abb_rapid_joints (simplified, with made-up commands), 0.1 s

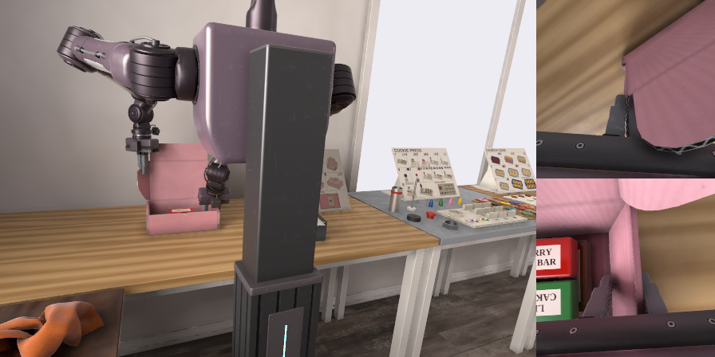R joints 64 14 -101 87 -57 -52 -25, 477 15 837, 48 0 -88, -2 -100 -1, 33. L joints 106 36 -122 81 -71 18 -87, 549 252 996, -4 0 -100, -66 -75 3, 2. Torso joints 815. Base. Camera -650 268 1261, 89 -39 -23, -38 -92 6
T_ROB_R: MoveAbsJ [63.5,13.5,-101.0,87.5,-57.4,-51.8,-25.1], v10, fine, tool0;
T_ROB_R: g_MoveTo 33.4;
T_ROB_L: MoveAbsJ [105.6,35.9,-122.5,81.0,-70.5,17.5,-87.3], v10, fine, tool0;
T_ROB_L: g_MoveTo 2.1;
Set_torso [814.9];
Set_base [0.0,0.0,0.0];

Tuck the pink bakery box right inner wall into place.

T_ROB_R: MoveAbsJ [63.3,13.4,-100.9,87.4,-57.7,-52.3,-24.7], v10, fine, tool0;
T_ROB_R: g_MoveTo 23.4;
T_ROB_L: MoveAbsJ [105.5,36.0,-122.4,80.8,-70.5,17.9,-87.4], v10, fine, tool0;
T_ROB_L: g_MoveTo 0.2;
Set_base [0.1,0.1,0.0];
